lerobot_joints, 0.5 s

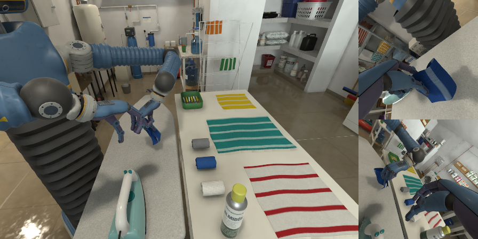R joints 104 34 -99 112 111 -34 -15, 601 100 1181, 2 24 -97, 9 97 24, 37, tips 15 16 144, 23 67 142, 6 68 142, -10 68 138. L joints 63 72 -67 127 110 -74 -68, 474 293 1025, 10 2 -100, 44 89 6, 0, tips 17 -31 144, 23 -52 141, 6 -38 65, -9 -36 58. Torso joints 466. Camera 1014 -113 1514, -55 62 -55, 76 65 -3
{"right_j1.pos": 103.6, "right_j2.pos": 34.0, "right_j3.pos": -99.2, "right_j4.pos": 111.9, "right_j5.pos": 111.0, "right_j6.pos": -34.0, "right_j7.pos": -14.7, "right_grip.pos": 31, "right_thumb_x.pos": 15.2, "right_thumb_y.pos": 16.0, "right_thumb_z.pos": 144.4, "right_index_x.pos": 23.0, "right_index_y.pos": 67.4, "right_index_z.pos": 141.9, "right_middle_x.pos": 6.0, "right_middle_y.pos": 67.8, "right_middle_z.pos": 142.0, "right_ring_x.pos": -10.3, "right_ring_y.pos": 67.9, "right_ring_z.pos": 137.6, "left_j1.pos": 63.2, "left_j2.pos": 71.8, "left_j3.pos": -67.2, "left_j4.pos": 127.1, "left_j5.pos": 110.2, "left_j6.pos": -74.4, "left_j7.pos": -67.9, "left_grip.pos": 0, "left_thumb_x.pos": 16.7, "left_thumb_y.pos": -30.6, "left_thumb_z.pos": 144.0, "left_index_x.pos": 22.7, "left_index_y.pos": -51.6, "left_index_z.pos": 140.7, "left_middle_x.pos": 6.5, "left_middle_y.pos": -37.9, "left_middle_z.pos": 65.3, "left_ring_x.pos": -8.8, "left_ring_y.pos": -35.8, "left_ring_z.pos": 58.0, "t1.pos": 466.4}

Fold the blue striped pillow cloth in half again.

{"right_j1.pos": 104.0, "right_j2.pos": 33.9, "right_j3.pos": -99.6, "right_j4.pos": 112.0, "right_j5.pos": 111.3, "right_j6.pos": -33.7, "right_j7.pos": -14.8, "right_grip.pos": 31, "right_thumb_x.pos": 14.8, "right_thumb_y.pos": 14.6, "right_thumb_z.pos": 144.0, "right_index_x.pos": 23.0, "right_index_y.pos": 66.8, "right_index_z.pos": 141.8, "right_middle_x.pos": 6.0, "right_middle_y.pos": 67.3, "right_middle_z.pos": 141.9, "right_ring_x.pos": -10.3, "right_ring_y.pos": 67.1, "right_ring_z.pos": 137.7, "left_j1.pos": 59.6, "left_j2.pos": 76.4, "left_j3.pos": -66.4, "left_j4.pos": 127.9, "left_j5.pos": 114.8, "left_j6.pos": -60.8, "left_j7.pos": -58.2, "left_grip.pos": 0, "left_thumb_x.pos": 16.6, "left_thumb_y.pos": -33.2, "left_thumb_z.pos": 143.4, "left_index_x.pos": 21.5, "left_index_y.pos": -45.2, "left_index_z.pos": 137.7, "left_middle_x.pos": 7.0, "left_middle_y.pos": -37.0, "left_middle_z.pos": 65.9, "left_ring_x.pos": -8.8, "left_ring_y.pos": -35.8, "left_ring_z.pos": 57.9, "t1.pos": 466.3}
